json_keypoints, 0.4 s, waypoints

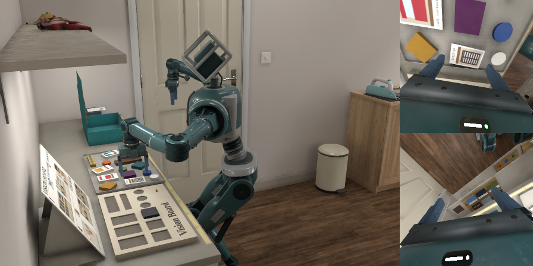R 280 -360 204, 0 0 -100, 0 100 0, 110. L 361 324 61, -1 0 -100, -92 -38 1, 96. Base. Camera -56 1843 767, 8 -94 -33, -100 -8 -2
{"right": {"points": [280.2, -359.6, 323.9, 280.3, -424.7, 203.9, 280.2, -294.7, 203.9]}, "left": {"points": [362.7, 323.5, 181.5, 307.7, 301.8, 62.0, 415.0, 346.0, 61.0]}, "base": [0.0, 0.0, 0.000]}

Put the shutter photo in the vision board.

{"right": {"points": [280.1, -359.7, 323.8, 280.2, -424.7, 203.8, 280.1, -294.7, 203.8]}, "left": {"points": [362.1, 324.4, 144.6, 308.0, 302.6, 24.8, 415.7, 345.8, 24.5]}}
